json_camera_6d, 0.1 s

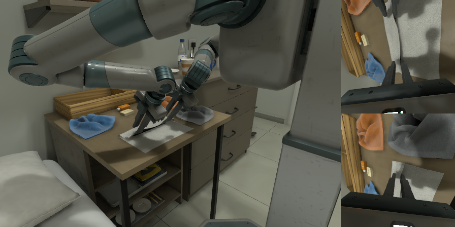R -15 12 953, -46 64 61, 55 75 -36, 18. L -128 55 843, -41 62 67, 59 74 -32, 18. Base. Camera 1160, -1 -93 -37
{"right": {"position": [-0.015, 0.012, 0.953], "rotation": [0.691, -0.174, 0.701, 0.554, 0.751, -0.360], "gripper": 0.018}, "left": {"position": [-0.128, 0.055, 0.843], "rotation": [0.695, -0.269, 0.667, 0.593, 0.739, -0.320], "gripper": 0.018}, "base": [0.000, 0.000, 0.000]}

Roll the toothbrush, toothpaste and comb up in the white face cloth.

{"right": {"position": [-0.013, 0.008, 0.950], "rotation": [0.693, -0.173, 0.700, 0.564, 0.734, -0.377], "gripper": 0.018}, "left": {"position": [-0.128, 0.052, 0.840], "rotation": [0.695, -0.269, 0.667, 0.603, 0.723, -0.337], "gripper": 0.018}, "base": [0.000, 0.000, 0.000]}
